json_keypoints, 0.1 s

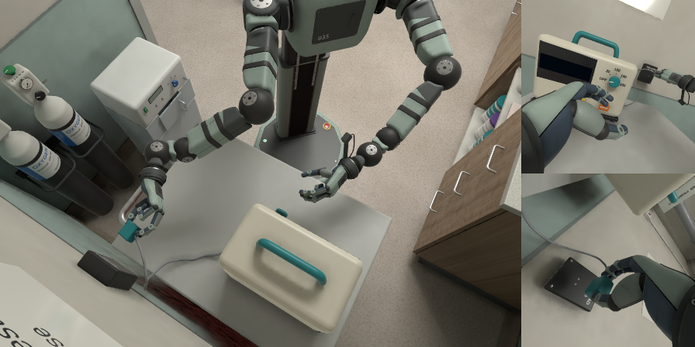R 571 -657 1141, 61 -79 -4, 78 60 18, 30, tips 13 18 104, 20 61 105, 6 61 105, -9 37 47. L 535 -213 1052, -30 -91 -29, -91 36 -19, 48, tips 12 -9 104, 20 -69 105, 5 -70 105, -9 -34 55. Camera 850 -389 1910, -40 7 -91, 24 97 -3
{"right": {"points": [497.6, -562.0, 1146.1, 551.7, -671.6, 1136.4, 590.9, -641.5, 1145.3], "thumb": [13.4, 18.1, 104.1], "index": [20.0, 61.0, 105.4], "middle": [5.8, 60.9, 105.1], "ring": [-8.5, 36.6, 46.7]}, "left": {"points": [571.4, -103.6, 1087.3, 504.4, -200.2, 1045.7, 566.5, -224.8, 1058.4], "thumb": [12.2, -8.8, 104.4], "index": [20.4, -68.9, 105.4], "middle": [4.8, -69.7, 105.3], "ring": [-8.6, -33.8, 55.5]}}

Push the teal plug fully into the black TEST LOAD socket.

{"right": {"points": [503.0, -576.5, 1137.4, 571.4, -676.6, 1134.7, 597.3, -652.8, 1136.8], "thumb": [15.2, 43.7, 95.9], "index": [18.8, 46.1, 102.0], "middle": [4.5, 46.9, 100.6], "ring": [-8.5, 36.6, 46.6]}, "left": {"points": [571.6, -103.2, 1087.3, 504.4, -199.7, 1045.7, 566.8, -224.5, 1058.5], "thumb": [12.6, -8.4, 104.3], "index": [20.3, -69.1, 105.4], "middle": [4.7, -70.3, 105.3], "ring": [-8.7, -33.8, 55.6]}}
